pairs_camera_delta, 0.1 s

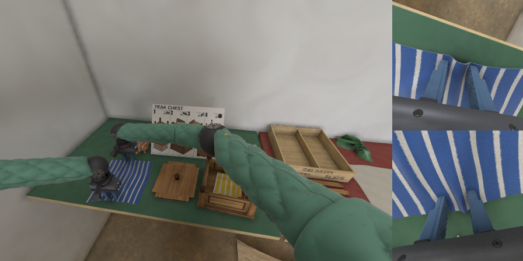R -379 172 942, -1 80 60, -100 -4 4, 28. L -388 307 762, 0 80 60, -100 -4 4, 27. Camera 719, 1 -80 -60

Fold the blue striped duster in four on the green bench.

R: position x=+0 y=+2 z=+2 rotation rx=-0.1 ry=+0.0 rz=-0.1 grip=-7 | L: position x=+0 y=+1 z=+1 rotation rx=+0.1 ry=+0.0 rz=+0.0 grip=-6
